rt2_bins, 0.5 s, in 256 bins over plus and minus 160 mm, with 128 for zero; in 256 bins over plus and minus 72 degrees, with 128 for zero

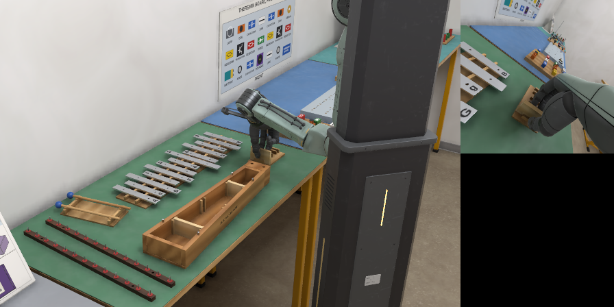R 443 117 50, 2 -2 -100, 66 -75 3, 24, tips 19 35 149, 31 77 149, 9 77 149, -14 49 80. Base. Camera -1387 787 994, 86 -26 -44, -28 -96 3

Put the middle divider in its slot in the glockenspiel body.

0 128 128 127 128 128 128 224 128 132 128 127 125 128 128 124 128 128 128 128 128 128 128
